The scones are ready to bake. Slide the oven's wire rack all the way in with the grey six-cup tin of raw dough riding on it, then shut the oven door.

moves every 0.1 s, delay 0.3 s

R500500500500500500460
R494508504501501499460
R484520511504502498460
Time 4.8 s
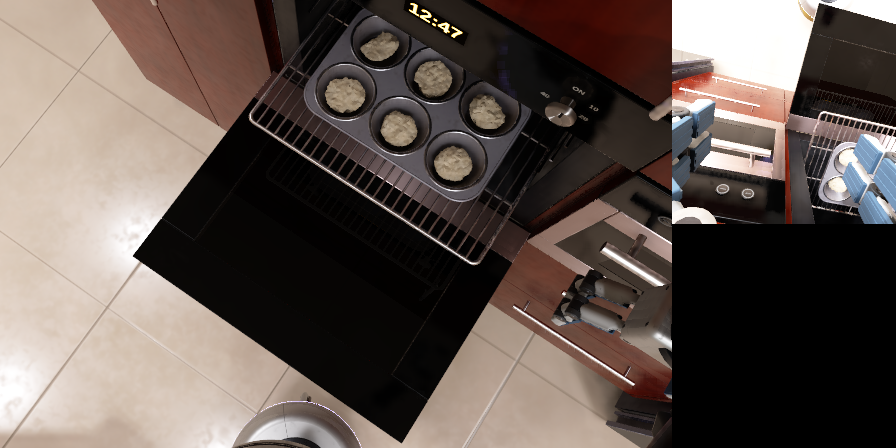C578 R572665254500600500417500556120e508584205

R474532519507504497460
R468539524510507495460
R467542526513508494460
R467543527515509493460
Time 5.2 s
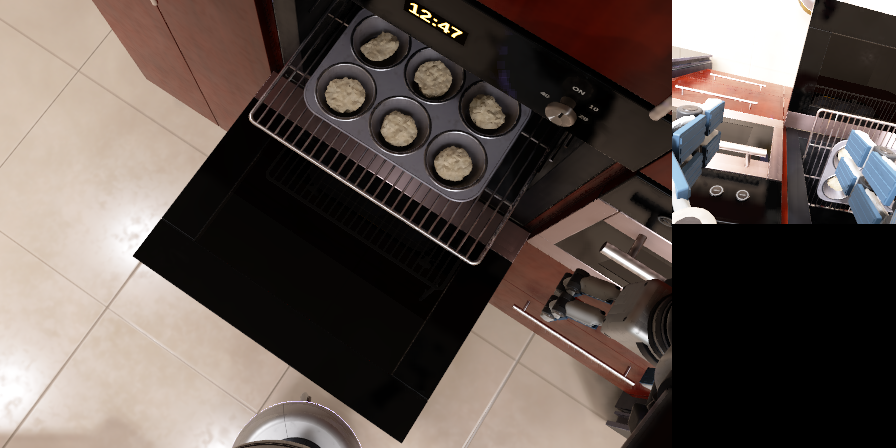C578 R569670257502600503418500557105e507583205

R468543528515510493460
R467544529516511494460
R467543530516511495460
R467544529516511495460
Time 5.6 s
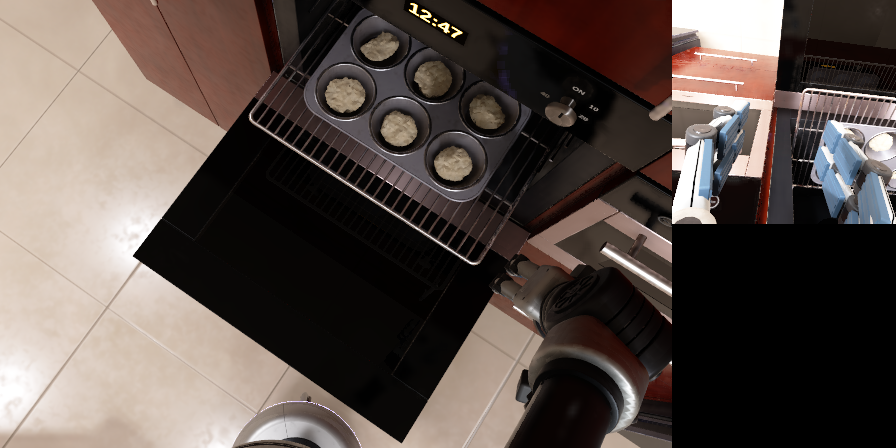C578 R556687267512597519425496566067e501581205

R468543528516510495460
R466544528517509495465
R465543527517508495500
R464542526517507495500
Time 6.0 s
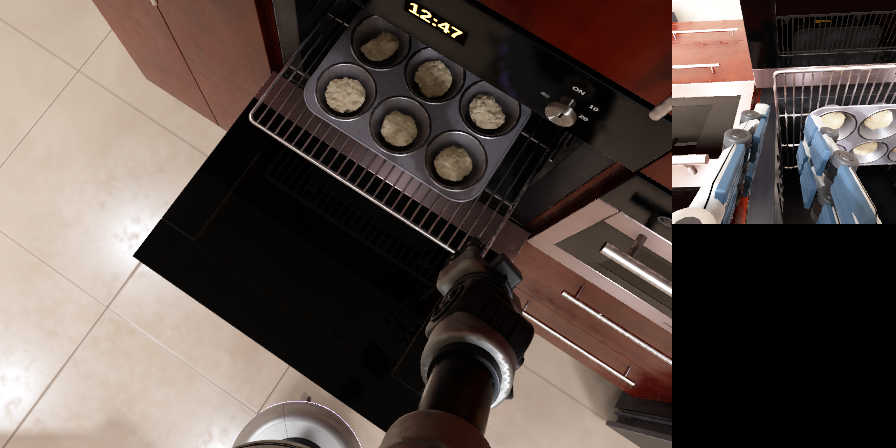C578 R543704279524590536435487575031e498582211

R463543524517505496500
R462544522518504495500
R461543520519502495500
R461542517520500495500
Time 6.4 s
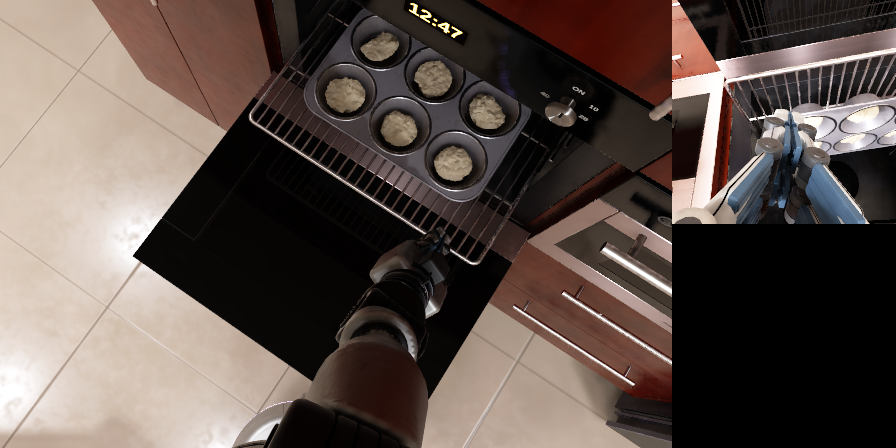C578 R530721289535578552442474577000e498592229

R462539514520498495500
R463536511520497495500
R468531507518496496500
R475524504515496498500
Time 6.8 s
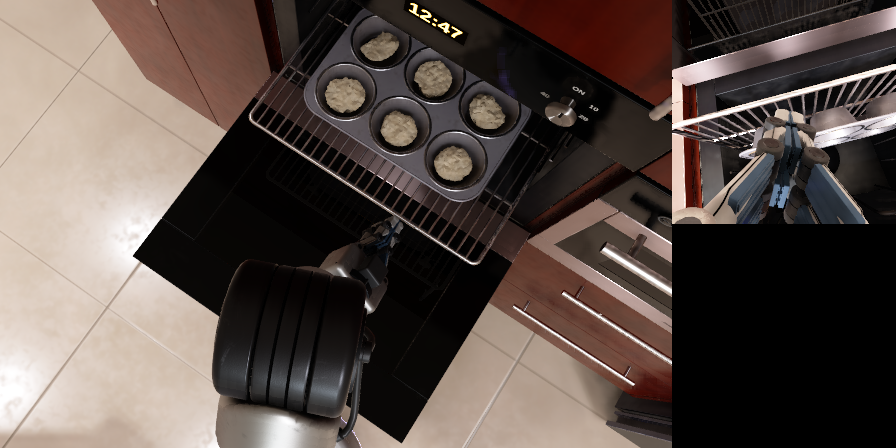C578 R515738297542559569441459570000e491614253

R485514502510497499500
R493506500
R498501500
R500500500500500500500
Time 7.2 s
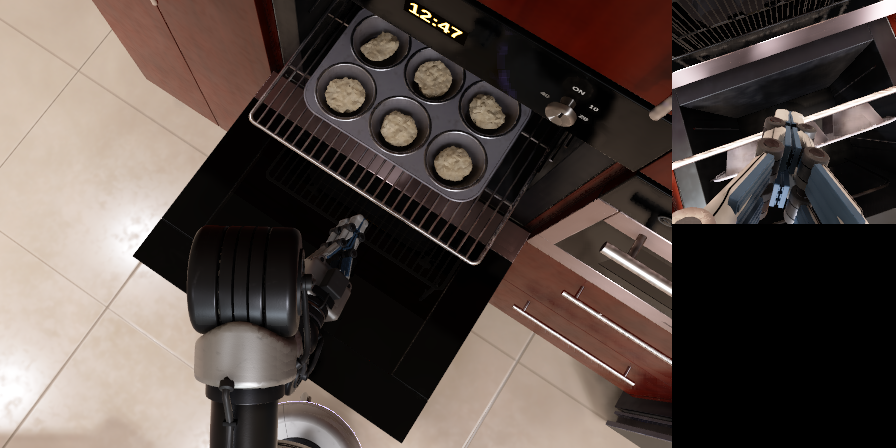C578 R504749300541540582436448557000e479642267

hold
R502501503
R508503512
R514504521
R516504525
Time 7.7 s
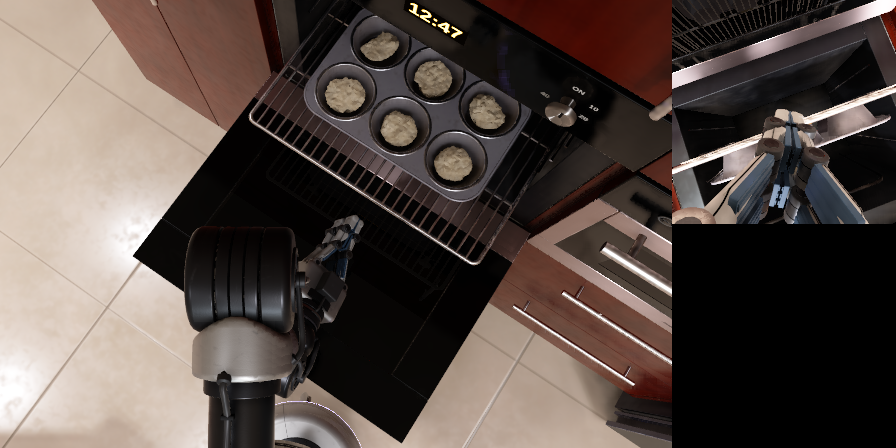C578 R503750300540537584436447555000e477646268

R516502525
R517500527
R521499531
R525500538
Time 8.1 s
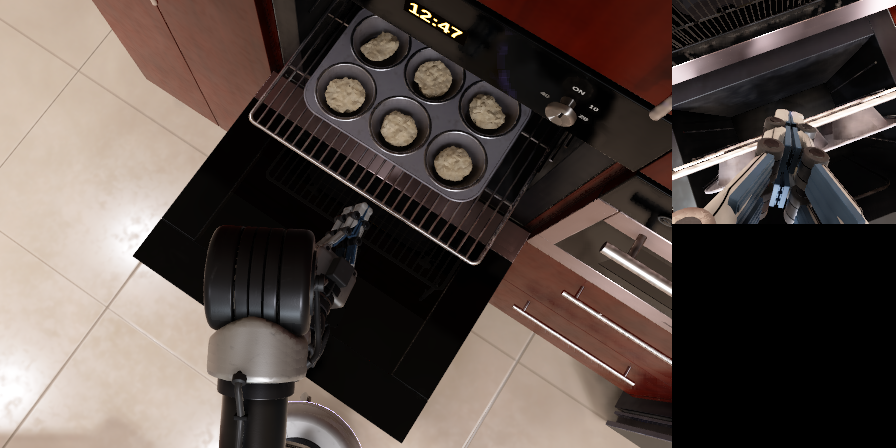C578 R507751307540537583436447555000e482646267

R528501543
R529500545
R529500545
R529500545
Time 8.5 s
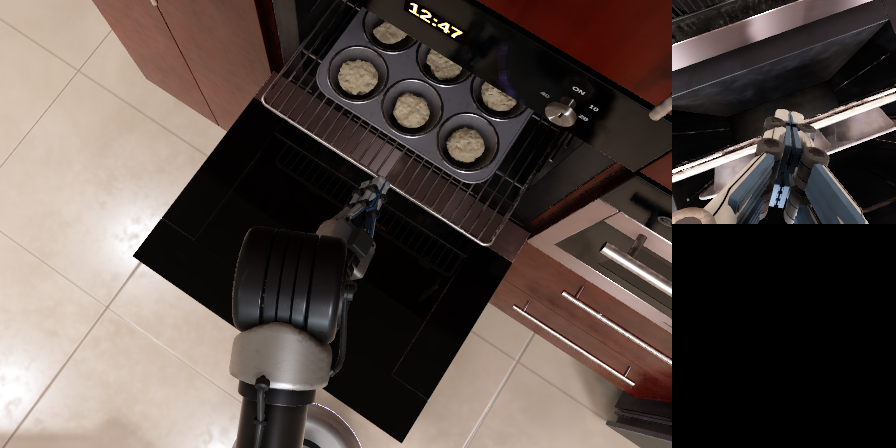C578 R515751319540537584436447555000e489645266

R528501544
R525500539
R521500532
R516500524
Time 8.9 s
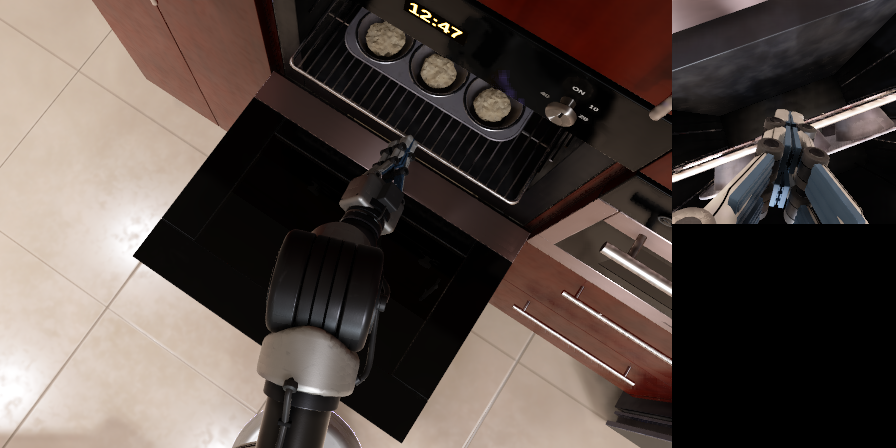C578 R527751337540538583436447555000e497647265

R512500518
R506501511
hold
hold
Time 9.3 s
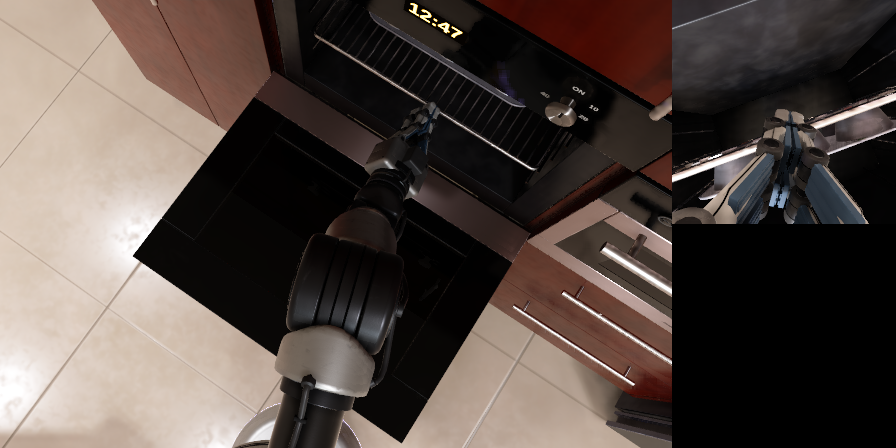C578 R536751350540538583436447555000e501652265

R504500505501499499500
R501500491501495497500
R497501474500490495500
R495503454500485493500
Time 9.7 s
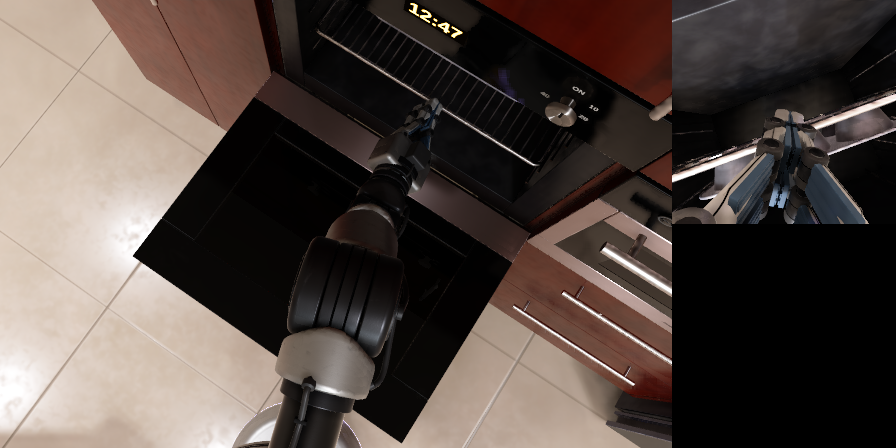C578 R537751351540538583436447555000e501653265

R495503443500482492500
R501507440500481492500
R508509442501480492500
R512511443501480492500
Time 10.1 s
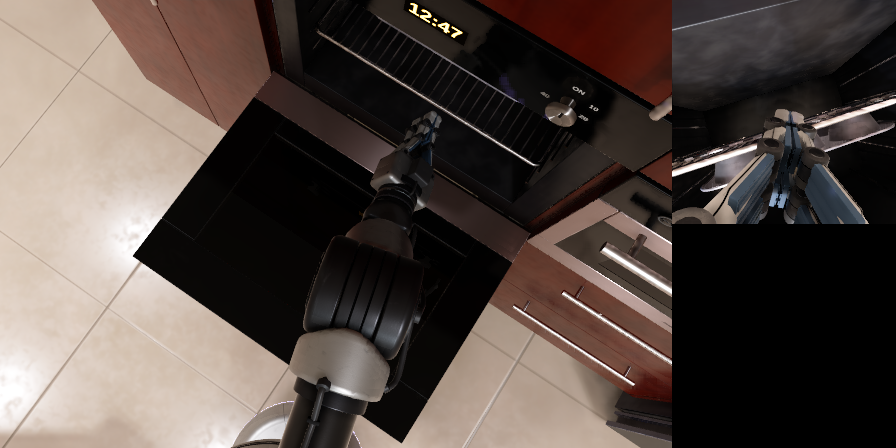C578 R536752342533535588426451547000e506650263

R514512442501481491500
R515513441501481491500
R515512443501481491500
R516512443500480491500
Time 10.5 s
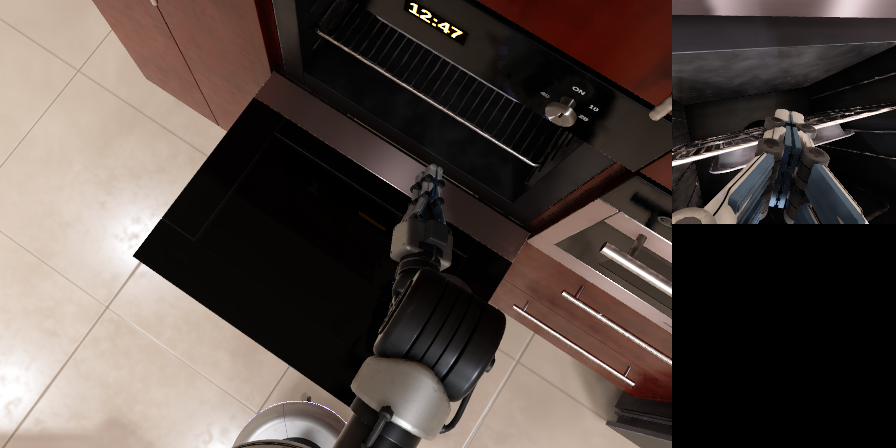C578 R538755319513533594412461526000e526652253

R516512443500480491500
R516513442500481492500
R516512442501481492500
R516513442500481491500
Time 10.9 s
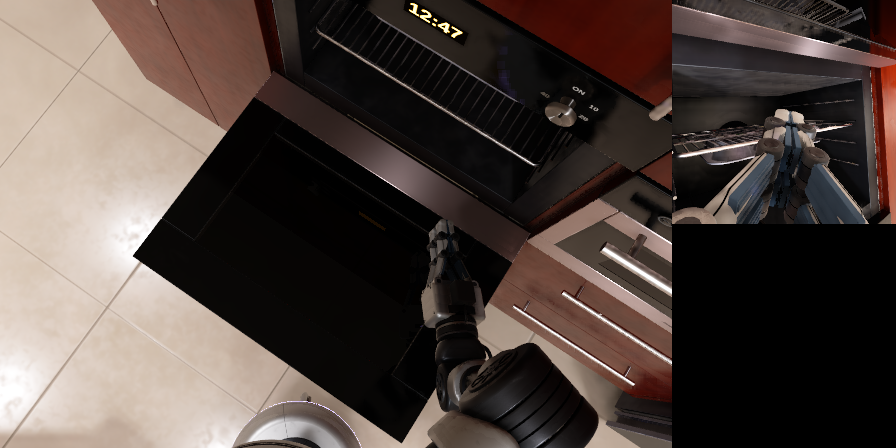C578 R544760297493532594404473502000e546657234

R516513442500481491500
R516513443500481491500
R515513442500480491500
R515514443500481491500
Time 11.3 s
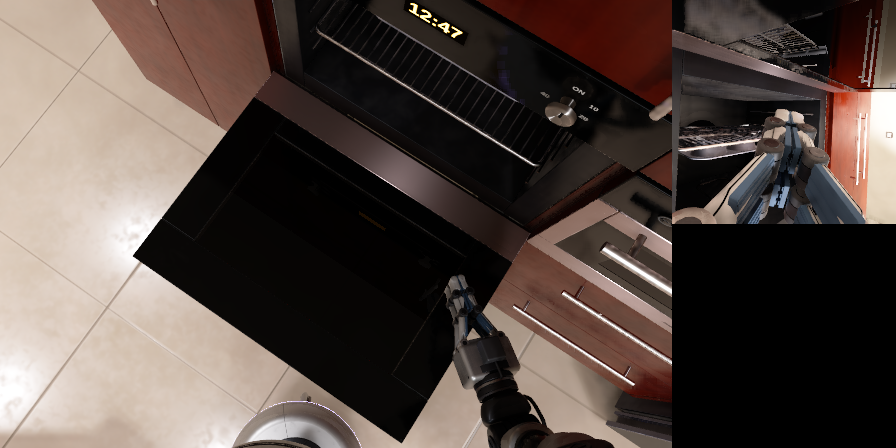C578 R550765274473534590404485477000e559662212

R514518445500483492500
R510527452500488495500
R505536459
R500545470
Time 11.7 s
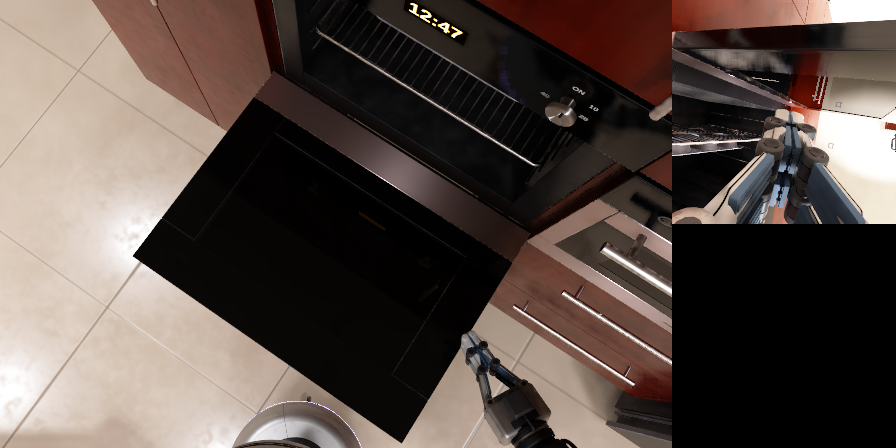C578 R556770251455538581412497453000e564666195

R496550479
R492554486
R489554489
R483550495
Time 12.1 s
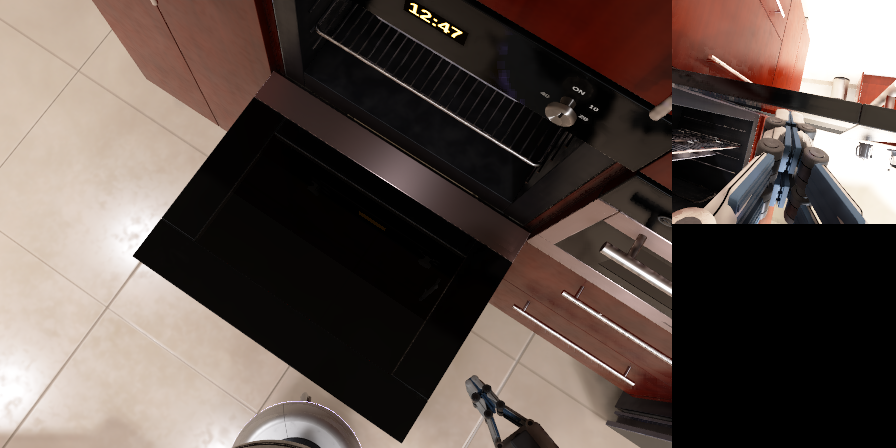C578 R559783234449540576417501444000e563681184

R476542501
R466526511
R461511518
R463502519
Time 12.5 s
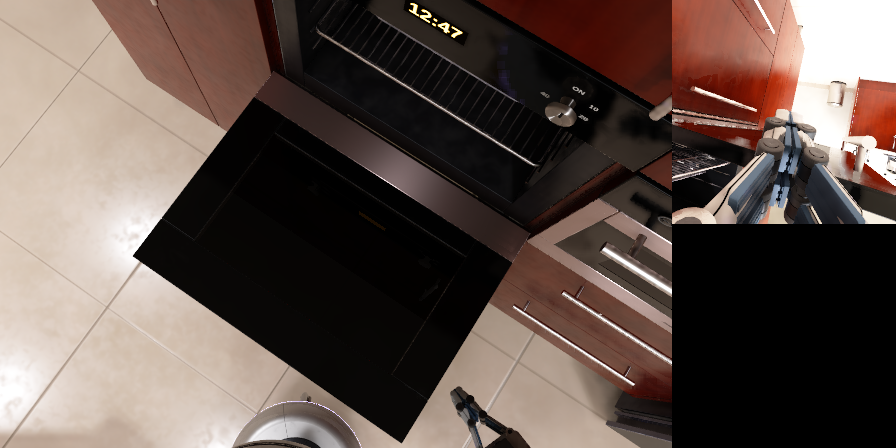C578 R555804229448540576418500443000e555703181

R469500516
R481499509
hold
hold
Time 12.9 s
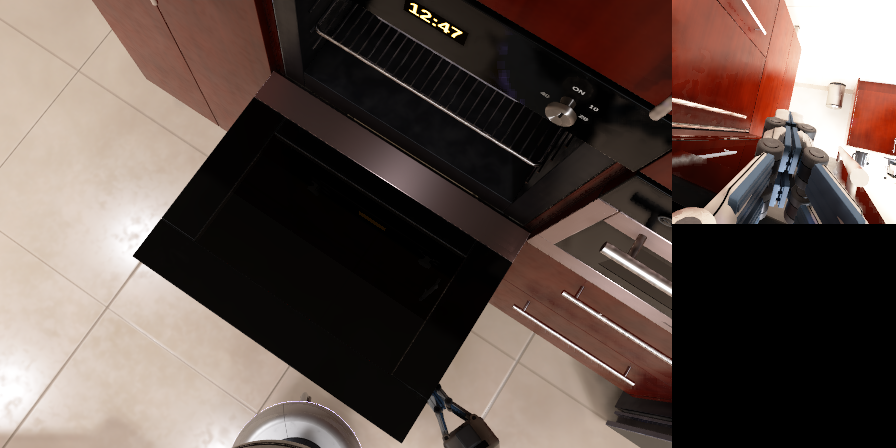C578 R541811235449540576417500444000e554706185

hold
hold
R500488500
R499476500501500501500
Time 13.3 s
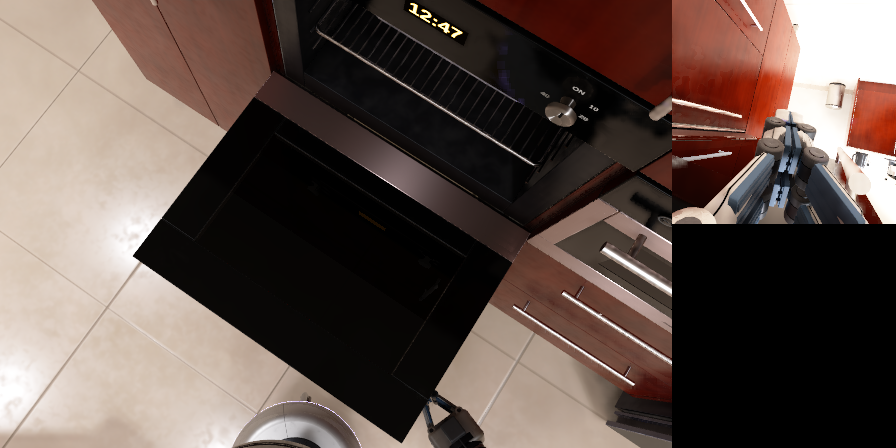C578 R536811238449541576417500444000e554704188

R500466499
R499461499502500502500
R500453500503501502500
R501448502504502503500
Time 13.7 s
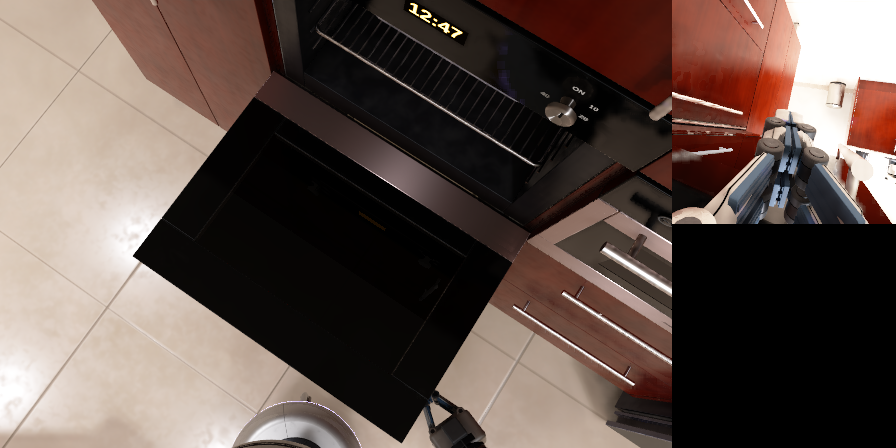C578 R536807238449540576417500444000e557700188

R503444505504502503500
R505442508504503502500
R508441512504504502500
R510442515504505502500
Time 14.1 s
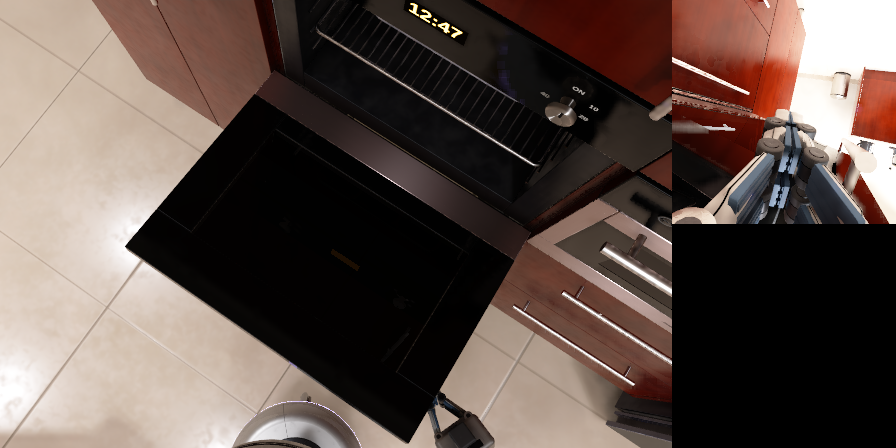C578 R537790238449536578416500445000e562684187

R512444519503505502500
R514446522503506502500
R516448526503507501500
R518451528503508501500
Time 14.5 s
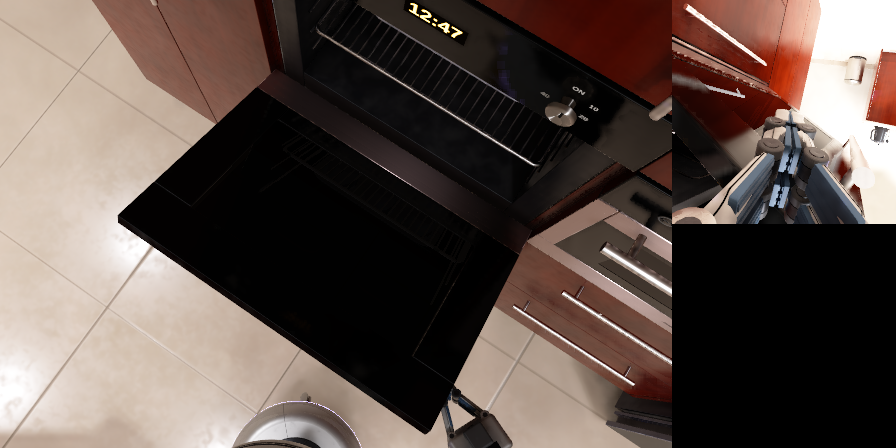C578 R540767242452531582414500450000e564665189

R520453531503509501500
R522455534503510501500
R524458537503511501500
R525461539503512501500
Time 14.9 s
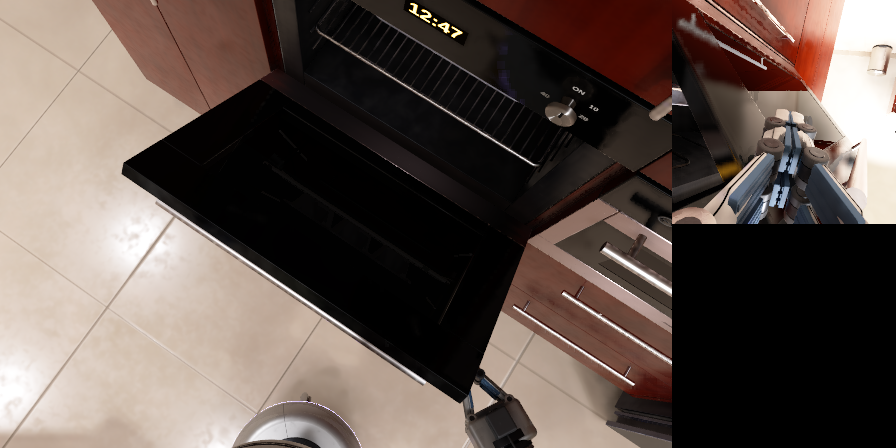C578 R546746252460527587409500458000e562647195

R526466540503513501500
R526471540502513500500
R525476539501512500500
R525479539501512500500
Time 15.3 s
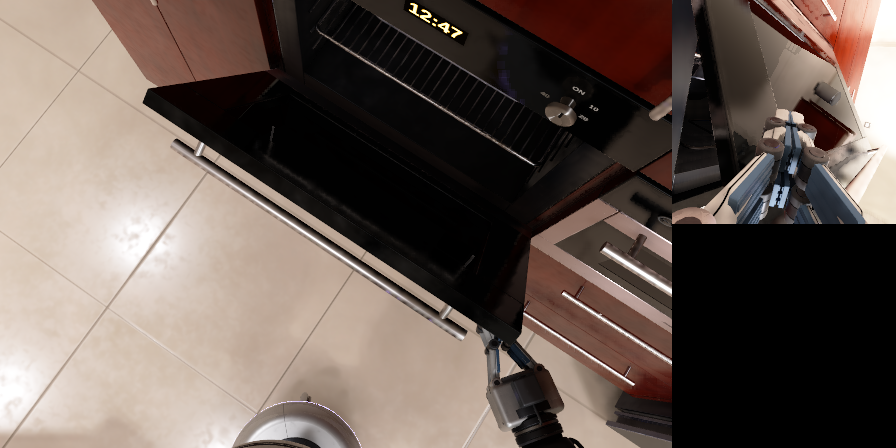C578 R555730267473524593404500472000e557634202

R523484537501512500500
R522487536501512500500
R519491532500511500500
R518493530500510500500
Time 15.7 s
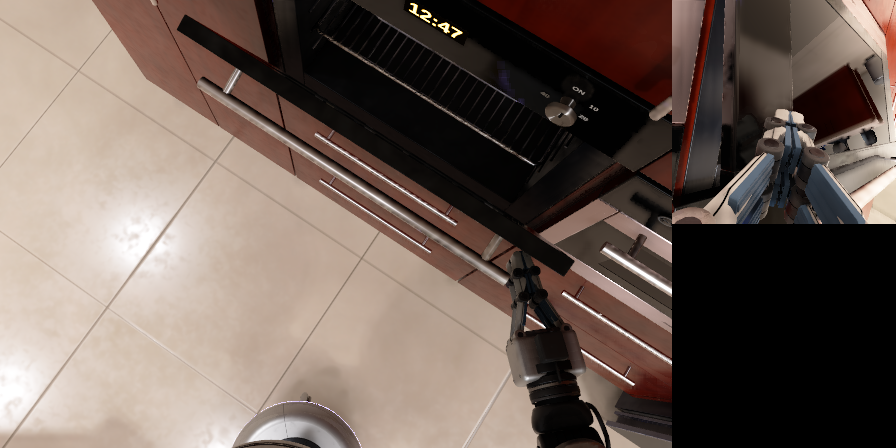C578 R565720282489522597401500489000e551627211

R516496527500509500500
R515498525500508500500
R513500522500507500500
R511500518500506500500
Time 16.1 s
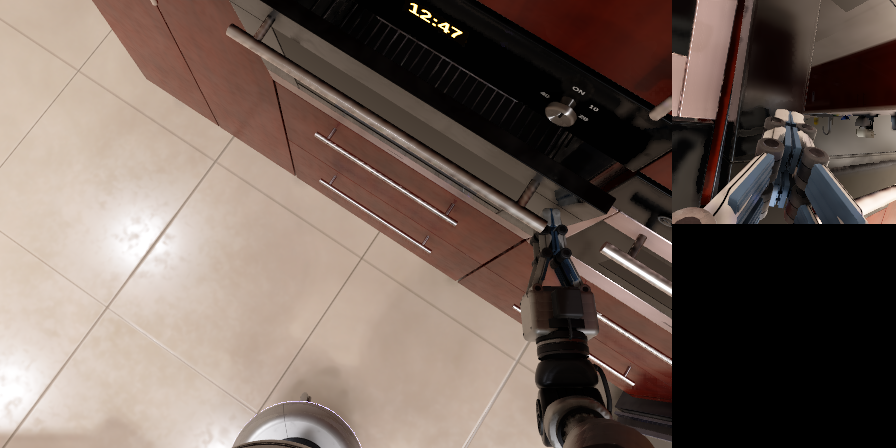C578 R573715295504521598400500504000e546625219

R506501511
R502500504499502500500
hold
hold
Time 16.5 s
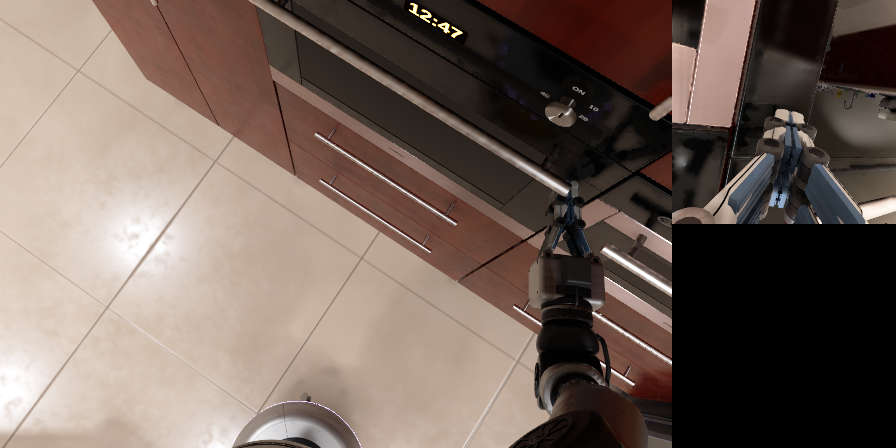C578 R579714305513520597401500514000e544626225

R494500490500500500540
R485501476500500500540
R474502460500500500540
R470500453500500500540
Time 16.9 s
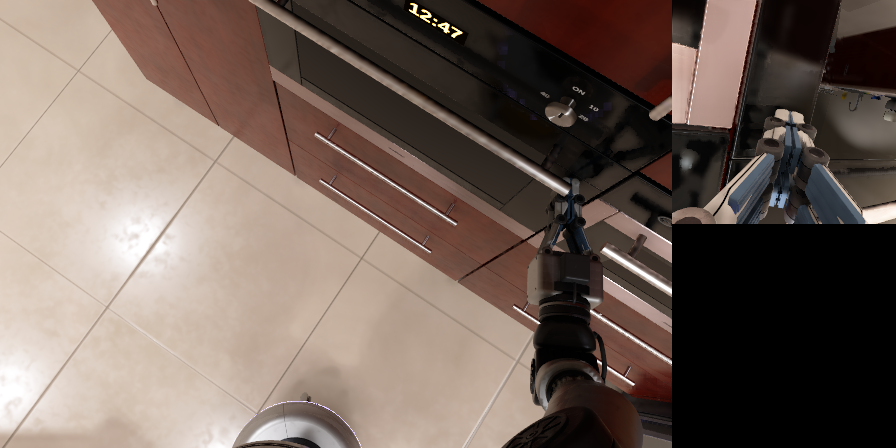C578 R579714305515521597401500515000e543625225

R468500451500499500540
R469501454500499500540
R474500461500499500540
R479500469500499500540
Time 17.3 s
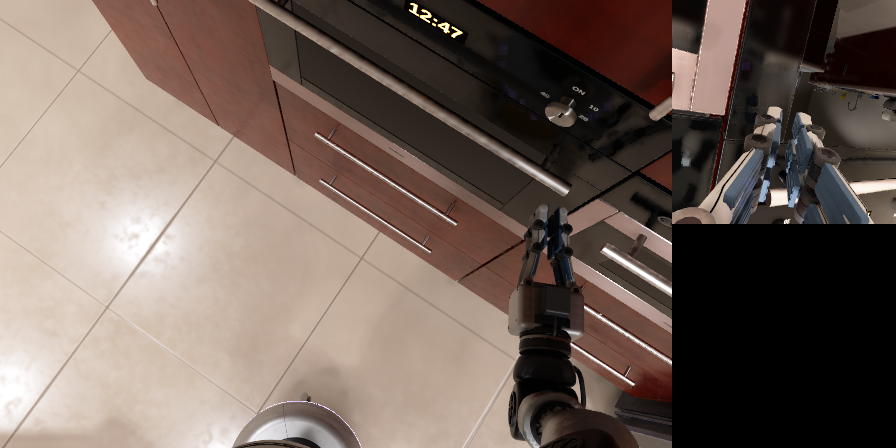C578 R571714292516520597401500516017e544621220

R488500482500499500540
R495501493500499501540
R499501500500500501540
R500500500500500500540
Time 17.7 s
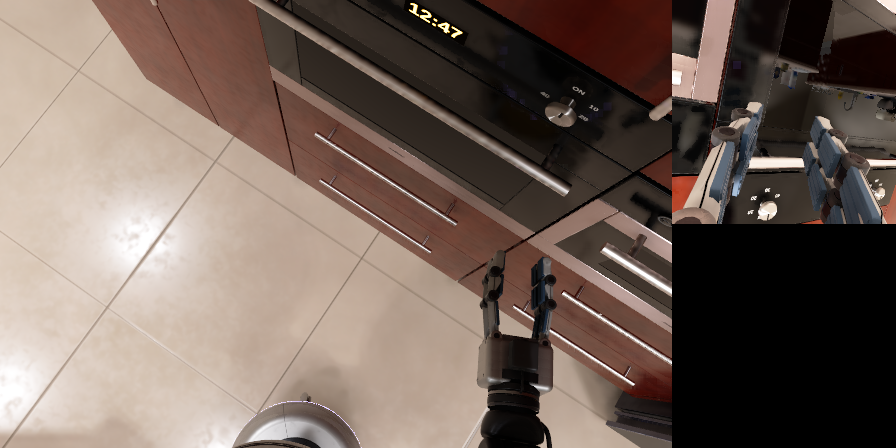C578 R560714276516521597401500516053e546619212

R499500500500500500540
R500500500500500500532
R500500500
hold
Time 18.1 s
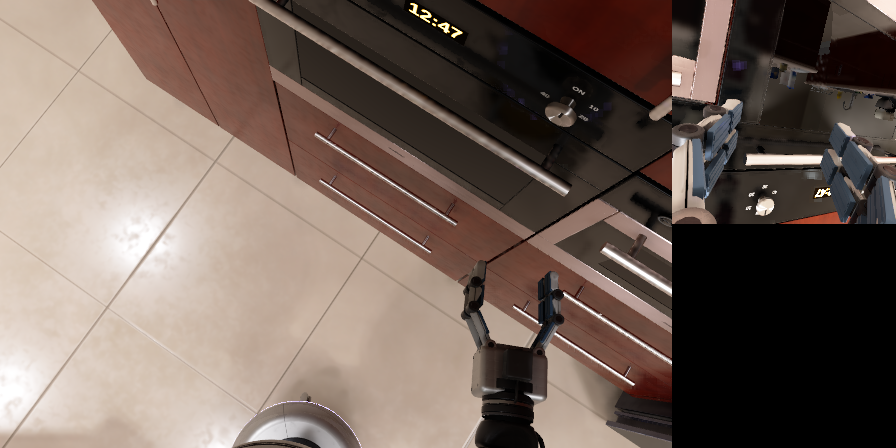C578 R559714275515521597401500516088e547619211

hold
hold
hold
hold
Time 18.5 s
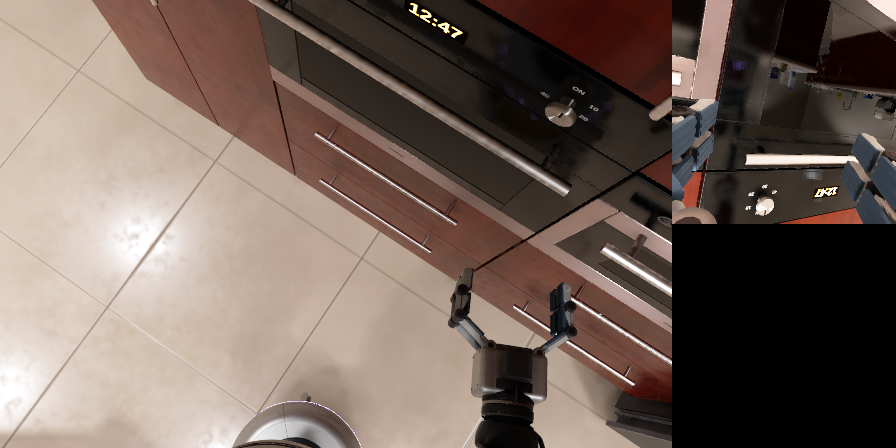C578 R559714274515521597401500516120e547619211

hold
hold
hold
hold
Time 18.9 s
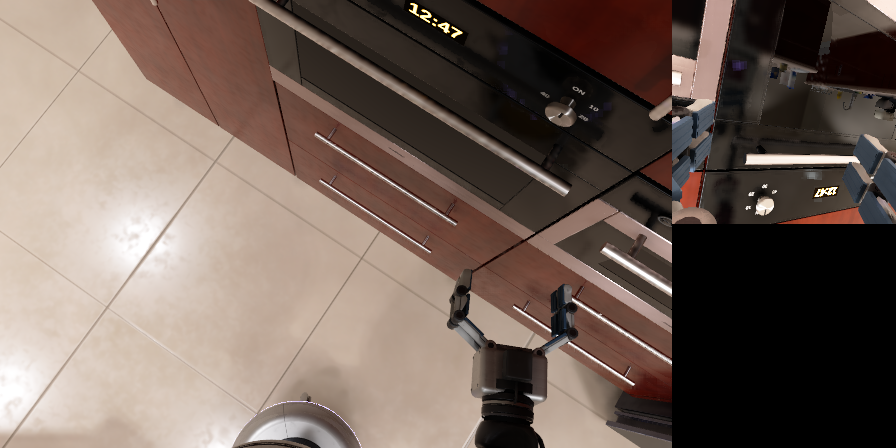C578 R559714274515521597401500516120e547619211

hold
hold
hold
hold
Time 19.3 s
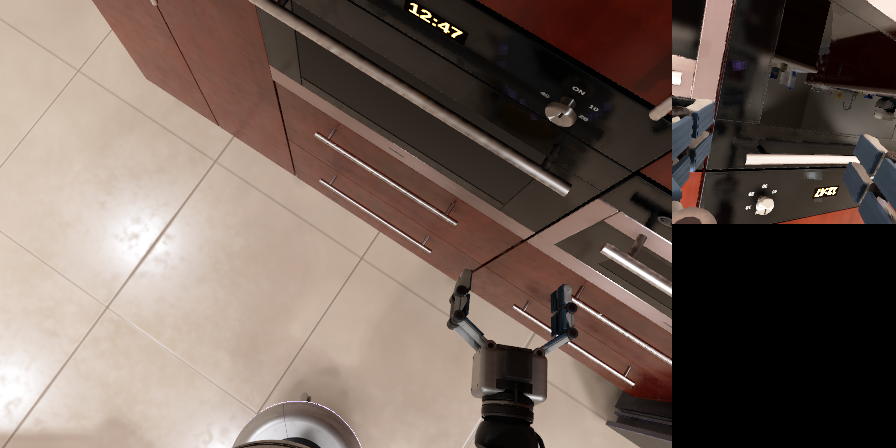C578 R559714274515521597401500516120e547619211

done
